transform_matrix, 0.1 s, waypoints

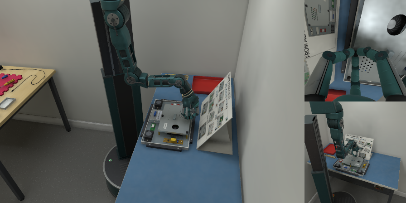R 288 319 80, 0 0 -100, -74 -67 0, 8, tips 0 -11 151, 11 6 151, -11 6 151. Base. Camera 1258 -176 1043, -76 21 -62, 30 95 -5
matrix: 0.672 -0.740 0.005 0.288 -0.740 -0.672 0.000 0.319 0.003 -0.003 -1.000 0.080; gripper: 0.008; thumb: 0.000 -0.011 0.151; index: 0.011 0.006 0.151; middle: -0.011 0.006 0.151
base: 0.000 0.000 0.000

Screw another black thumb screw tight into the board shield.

matrix: 0.680 -0.733 -0.002 0.288 -0.733 -0.680 0.006 0.319 -0.006 -0.003 -1.000 0.082; gripper: 0.000; thumb: 0.000 -0.004 0.148; index: 0.003 0.002 0.147; middle: -0.002 0.001 0.146
